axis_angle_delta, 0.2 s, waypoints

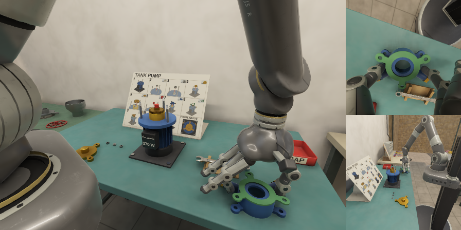R 479 -200 44, 0 0 -100, -60 80 0, 96, tips 0 -61 176, 30 125 157, 0 58 178, -30 123 159. Camera 104 -285 371, 66 66 -36, 70 -71 -2

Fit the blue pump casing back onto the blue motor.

position: 0.0 0.0 -1.6; rotation: -0.49 -0.87 -0.09 0.1; gripper: 9.6; thumb: 0.0 0.0 0.0; index: 0.0 0.0 0.0; middle: 0.0 0.0 0.0; ring: 0.0 0.2 -0.2
